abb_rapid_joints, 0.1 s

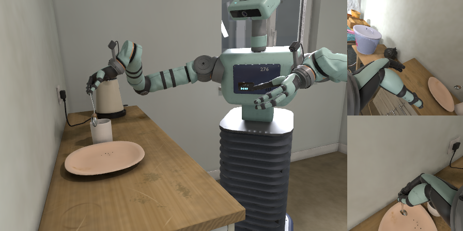R joints 44 70 -3 105 73 -117 171, 590 -469 1086, 82 13 -56, -2 -96 -26, 0, tips 13 32 105, 18 41 105, 3 43 104. L joints 69 68 -45 125 -138 50 -64, 517 56 1076, 9 -94 -33, -95 -18 25, 81, tips 13 10 103, 18 -89 104, 3 -89 105. Torso joints 199. Camera 1203 134 1204, -87 -42 -26, -43 90 -5
T_ROB_R: MoveAbsJ [44.5,69.9,-2.5,104.9,73.1,-116.6,171.4], vmax, fine, tool0;
T_ROB_R: g_MoveTo 0.0;
T_ROB_R: Set_thumb [13.3,32.1,104.6];
T_ROB_R: Set_index [18.1,41.5,105.2];
T_ROB_R: Set_middle [3.5,43.4,104.4];
T_ROB_L: MoveAbsJ [68.7,67.9,-45.2,125.4,-137.9,50.3,-64.2], vmax, fine, tool0;
T_ROB_L: g_MoveTo 80.6;
T_ROB_L: Set_thumb [12.7,10.3,103.3];
T_ROB_L: Set_index [17.8,-89.0,104.3];
T_ROB_L: Set_middle [3.4,-89.5,105.3];
Set_torso [199.2];

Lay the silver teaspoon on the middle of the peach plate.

T_ROB_R: MoveAbsJ [48.3,47.7,5.2,104.1,56.1,-133.8,173.1], vmax, fine, tool0;
T_ROB_R: g_MoveTo 0.5;
T_ROB_R: Set_thumb [14.9,38.6,102.6];
T_ROB_R: Set_index [17.3,37.2,103.5];
T_ROB_R: Set_middle [3.3,41.3,103.6];
T_ROB_L: MoveAbsJ [68.6,67.9,-45.1,125.4,-137.8,50.1,-64.2], vmax, fine, tool0;
